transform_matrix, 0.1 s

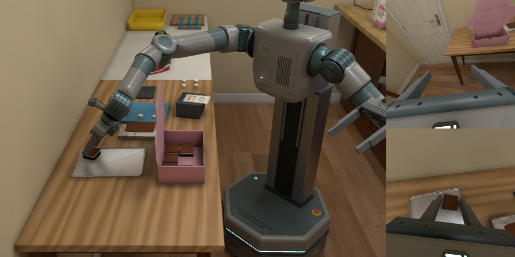R 868 -301 866, 27 -51 -82, -89 -46 0, 56. L 410 474 1048, 80 -32 -50, -45 -88 -15, 128. Base. Camera 1470 913 1708, -59 -63 -51, -73 69 -1
right matrix: 0.378 -0.886 0.268 0.868 -0.727 -0.463 -0.507 -0.301 0.574 -0.003 -0.819 0.866; gripper: 0.056
left matrix: 0.394 -0.452 0.800 0.410 -0.351 -0.879 -0.324 0.474 0.850 -0.153 -0.505 1.048; gripper: 0.128
base: 0.000 0.000 0.000

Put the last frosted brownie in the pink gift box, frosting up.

right matrix: 0.377 -0.887 0.266 0.868 -0.727 -0.462 -0.508 -0.301 0.574 -0.001 -0.819 0.847; gripper: 0.054
left matrix: 0.393 -0.452 0.801 0.410 -0.351 -0.879 -0.324 0.474 0.850 -0.154 -0.504 1.048
